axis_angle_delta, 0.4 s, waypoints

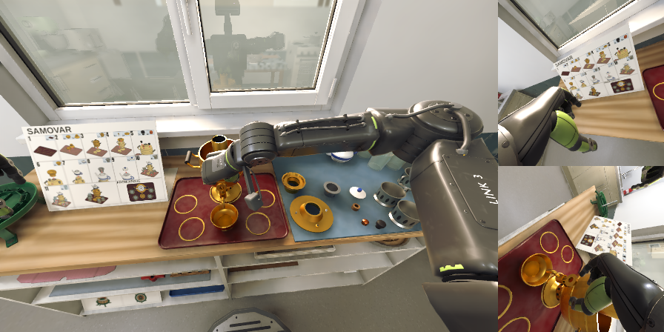R 449 34 179, 49 -11 -86, 4 99 -10, 29, tips 15 16 125, 15 77 125, 6 44 74, -10 40 66, -21 39 59. L 346 410 299, -1 0 -100, -88 -47 1, 51, tips 15 0 125, 15 -88 126, 6 -43 74, -10 -40 66, -21 -39 60. Base. Head -6 42. Camera 104 -5 546, 74 -7 -67, -10 -100 0

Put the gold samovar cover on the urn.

right position: -0.7 -7.3 1.7; rotation: 0.14 0.45 -0.88 21.1; gripper: 2.9; thumb: 0.0 -0.1 0.0; index: 0.0 0.0 0.0; middle: 0.0 0.0 0.0; ring: 0.0 0.0 0.0; little: 0.0 0.0 0.0
left position: 1.7 -11.3 -1.8; rotation: -0.27 -0.12 -0.96 6.4; gripper: 3.2; thumb: 0.0 -1.5 0.0; index: 0.0 1.0 0.0; middle: 0.0 0.0 0.0; ring: 0.0 0.0 0.0; little: 0.0 0.0 0.0
base: 0.0 0.1 0.0
